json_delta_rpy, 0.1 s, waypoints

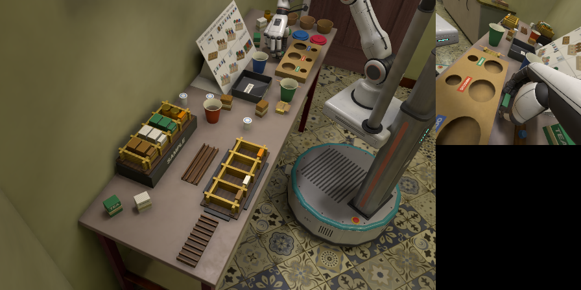R 576 65 28, -20 -6 -98, -29 96 0, 36, tips 22 37 176, 34 95 178, 9 95 178, -14 57 93, -30 56 84. Base. Camera -486 1440 1188, 50 -44 -75, -65 -76 1

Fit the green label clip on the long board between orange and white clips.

{"arm": {"position": {"x": 0.0, "y": 0.0, "z": -0.1}, "grip": 0.15, "thumb": {"thumb_x": 0.1, "thumb_y": 6.6, "thumb_z": -1.4}, "index": {"index_x": -0.6, "index_y": -3.3, "index_z": -0.7}, "middle": {"middle_x": 0.0, "middle_y": -3.2, "middle_z": -0.7}, "ring": {"ring_x": 0.0, "ring_y": 0.0, "ring_z": -3.4}, "little": {"little_x": 1.1, "little_y": 0.0, "little_z": -3.5}}, "base": {"forward": 0.3, "left": -0.5, "turn_left": 0.0}}
